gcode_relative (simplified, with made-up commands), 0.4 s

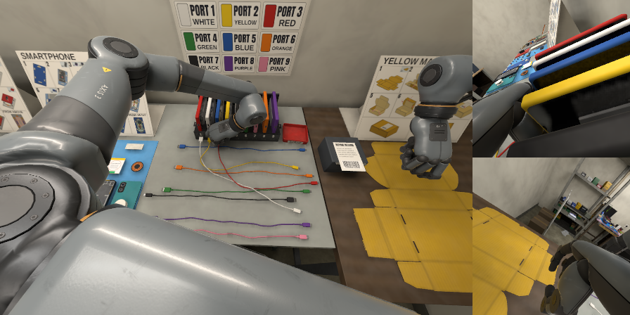R 483 -346 166, 3 -8 -100, -98 -21 -1, 13, tips 17 26 108, 26 67 109, 6 44 75, -13 40 67. L 510 225 18, 15 15 -98, 50 -86 -5, 1, tips 14 -34 107, 25 -59 110, 6 -45 64, -14 -43 57. Base. Head 18 58. Camera 114 21 576, 51 17 -84, 31 -95 0

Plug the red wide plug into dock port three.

T1 G91 G1 X0.0 Y0.0 Z0.0 A0.0 B0.0 C0.0 S13.0
T2 G91 G1 X0.0 Y0.0 Z0.0 A0.0 B0.0 C0.0 S0.0
T2 M100 (thumb) 1.2 -0.9 0.2
